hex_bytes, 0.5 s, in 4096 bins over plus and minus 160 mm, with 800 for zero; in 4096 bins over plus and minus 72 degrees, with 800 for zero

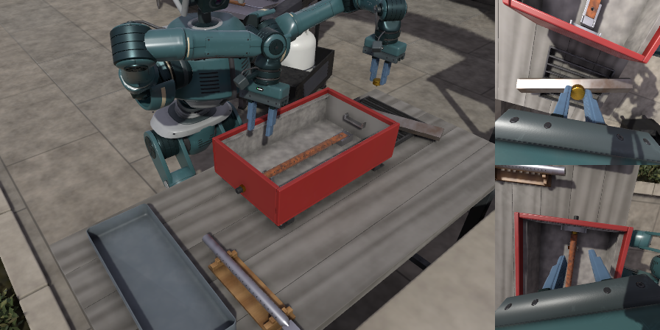R 22 593 891, -11 98 -17, -85 0 53, 42. L 386 609 1174, -1 100 0, -71 -1 71, 24. Base. Camera 799, -1 62 78, 100 2 0

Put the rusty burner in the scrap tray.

4F162C82E7917D39F09EF800800800800800800FFF800800800
